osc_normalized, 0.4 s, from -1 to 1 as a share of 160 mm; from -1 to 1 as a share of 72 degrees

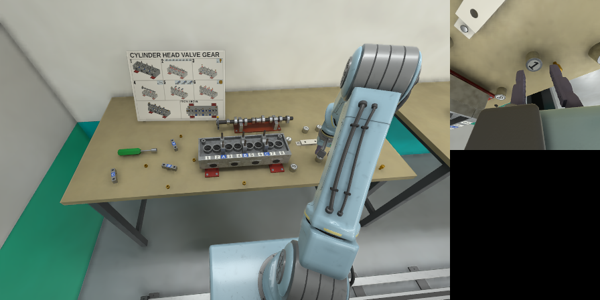R 496 -250 53, 0 0 -100, -38 -93 0, 37. Base. Camera 16 179 672, 64 -5 -76, -8 -100 0

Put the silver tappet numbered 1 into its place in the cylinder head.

[0.000, -0.006, -0.124, 0.000, 0.000, 0.000, -0.03, 0.000, 0.002, 0.000]
